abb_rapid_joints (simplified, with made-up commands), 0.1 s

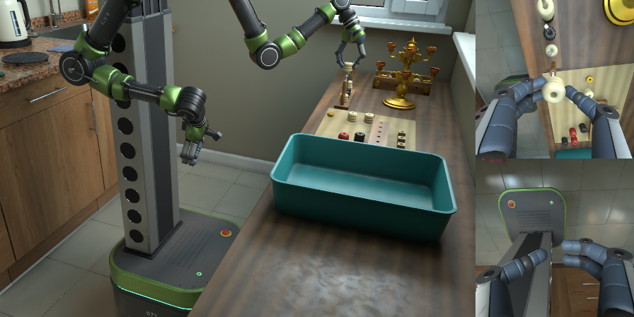R joints -4 -46 130 40 -91 91, 141 -146 743, -13 -1 -99, 6 -100 1, 19, tips 0 -19 130, 12 18 131, -12 17 130. L joints 38 22 106 30 -98 143, 521 492 949, 0 0 -100, 98 -21 0, 27, tips 0 22 145, 12 -21 146, -12 -22 146. Torso joints 583. Base. Camera 680 -1215 1376, -30 83 -46, 94 35 3
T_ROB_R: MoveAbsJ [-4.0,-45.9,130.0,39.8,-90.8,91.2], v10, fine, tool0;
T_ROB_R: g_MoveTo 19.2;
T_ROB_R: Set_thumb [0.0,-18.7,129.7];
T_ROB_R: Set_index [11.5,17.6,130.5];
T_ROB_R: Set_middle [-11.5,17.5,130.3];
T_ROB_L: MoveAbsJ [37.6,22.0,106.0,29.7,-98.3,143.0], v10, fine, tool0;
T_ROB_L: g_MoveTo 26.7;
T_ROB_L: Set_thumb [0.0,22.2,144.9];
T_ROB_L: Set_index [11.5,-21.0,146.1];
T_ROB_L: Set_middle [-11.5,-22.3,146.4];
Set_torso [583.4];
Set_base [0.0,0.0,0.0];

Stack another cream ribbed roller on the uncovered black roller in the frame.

T_ROB_R: MoveAbsJ [-4.1,-45.9,130.0,39.8,-90.7,91.3], v10, fine, tool0;
T_ROB_R: g_MoveTo 19.3;
T_ROB_R: Set_index [11.5,17.7,130.0];
T_ROB_R: Set_middle [-11.5,17.6,130.2];
T_ROB_L: MoveAbsJ [43.2,26.9,98.2,29.8,-95.9,140.3], v400, fine, tool0;
T_ROB_L: g_MoveTo 12.2;
T_ROB_L: Set_thumb [0.0,10.3,140.9];
T_ROB_L: Set_index [11.5,-12.4,143.3];
T_ROB_L: Set_middle [-11.5,-11.5,142.9];
Set_base [0.0,0.1,0.0];
